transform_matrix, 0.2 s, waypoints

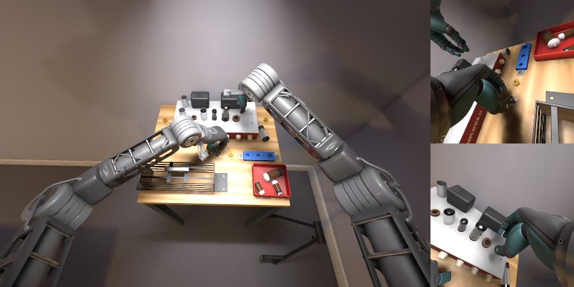R 691 -92 157, 0 0 -100, 100 -1 0, 28, tips 15 25 124, 24 68 126, 6 69 126, -10 40 66. L 563 -1 52, 0 0 -100, -63 77 0, 29, tips 14 -25 124, 24 -69 125, 7 -68 125, -10 -40 66. Head 1 59. Camera 228 1 649, 51 1 -86, 2 -100 0
right matrix: 0.014 1.000 0.001 0.691 1.000 -0.014 0.003 -0.092 0.003 0.001 -1.000 0.157; gripper: 0.028; thumb: 0.015 0.025 0.124; index: 0.024 0.068 0.126; middle: 0.006 0.069 0.126; ring: -0.010 0.040 0.066
left matrix: -0.775 -0.632 0.003 0.563 -0.632 0.775 0.000 -0.001 -0.002 -0.002 -1.000 0.052; gripper: 0.029; thumb: 0.014 -0.025 0.124; index: 0.024 -0.069 0.125; middle: 0.007 -0.068 0.125; ring: -0.010 -0.040 0.066
head: 0.016 1.031

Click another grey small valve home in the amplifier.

right matrix: 0.013 1.000 0.001 0.691 1.000 -0.013 0.002 -0.092 0.002 0.001 -1.000 0.157; thumb: 0.015 0.025 0.125; index: 0.023 0.069 0.126
left matrix: -0.778 -0.629 -0.002 0.563 -0.629 0.778 0.004 0.000 -0.001 0.004 -1.000 0.037; thumb: 0.015 -0.025 0.124; index: 0.023 -0.069 0.125; middle: 0.007 -0.069 0.125
head: 0.014 1.029
